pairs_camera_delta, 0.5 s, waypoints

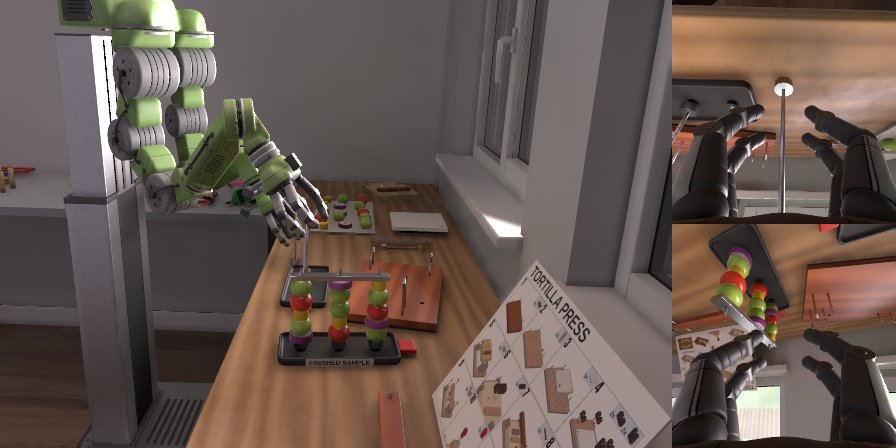R -50 -4 1170, 57 82 7, 28 -27 92, 44, tips 18 -30 147, 18 30 147, -18 30 146, -18 -30 147. L -121 31 1605, 51 83 23, 4 -29 96, 44, tips 18 30 146, 18 -30 147, -18 -30 147, -18 30 147. Base. Camera 585, 2 -96 -29

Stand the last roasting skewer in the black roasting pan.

R: position x=+0 y=+0 z=+0 grip=+1 thumb thumb_x=+0 thumb_y=+0 thumb_z=+0 index index_x=+0 index_y=+0 index_z=+0 middle middle_x=+0 middle_y=+0 middle_z=+0 ring ring_x=+0 ring_y=+0 ring_z=+0 | L: position x=+19 y=+56 z=+14 rotation rx=+0.1 ry=+0.3 rz=+0.2 grip=+1 thumb thumb_x=+0 thumb_y=+0 thumb_z=+0 index index_x=+0 index_y=+0 index_z=+0 middle middle_x=+0 middle_y=+0 middle_z=+0 ring ring_x=+0 ring_y=+0 ring_z=+0
